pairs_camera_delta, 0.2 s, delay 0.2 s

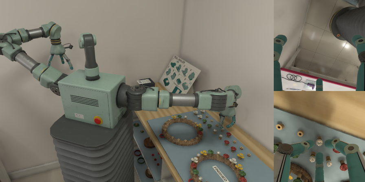R 550 215 1218, 1 88 48, 13 47 -87, 28, tips 0 -22 146, 19 11 146, -19 11 147. L -503 -165 1279, 1 88 47, 94 15 -30, 142, tips 0 82 147, 71 -41 147, -71 -41 147. Base. Camera 1657, -1 -88 -48

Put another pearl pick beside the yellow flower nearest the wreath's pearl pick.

R: position x=+0 y=+3 z=+2 rotation rx=+0.0 ry=+0.1 rz=-0.2 grip=-1 thumb thumb_x=+0 thumb_y=+0 thumb_z=+0 index index_x=+0 index_y=+0 index_z=+0 middle middle_x=+0 middle_y=+0 middle_z=+0 | L: position x=+0 y=+0 z=+0 rotation rx=+0.1 ry=+0.0 rz=+0.0 | base forward=+0 left=+0 turn_left=+0.0
